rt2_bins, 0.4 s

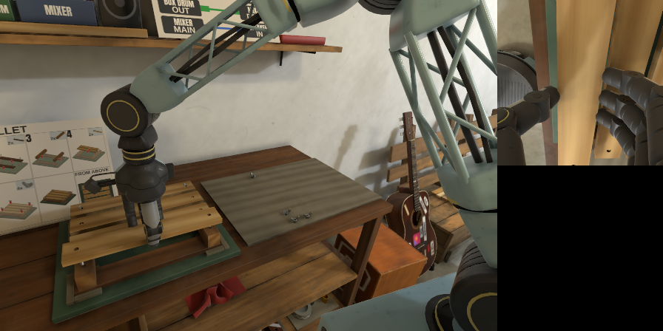R 469 504 132, 4 1 -100, 98 18 4, 49, tips 0 -38 175, 30 34 178, 0 34 178, -30 33 178. Base. Camera -59 470 546, 84 -32 -45, -33 -94 6

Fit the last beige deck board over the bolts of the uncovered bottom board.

0 128 127 119 129 113 130 198 128 128 128 128 128 128 128 128 128 128 128 128 128 128 128
